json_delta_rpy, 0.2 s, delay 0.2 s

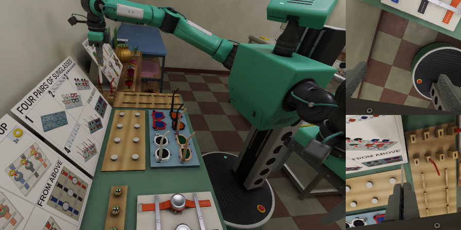R 746 -256 243, 1 -2 -100, -18 -98 2, 3. L 367 446 223, 0 0 -100, 0 -100 0, 110. Base. Camera 710 563 524, -31 -77 -57, -95 30 11

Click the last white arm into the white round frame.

{"right": {"position": {"x": -35.9, "y": 44.7, "z": -10.5}, "grip": 0.00}}
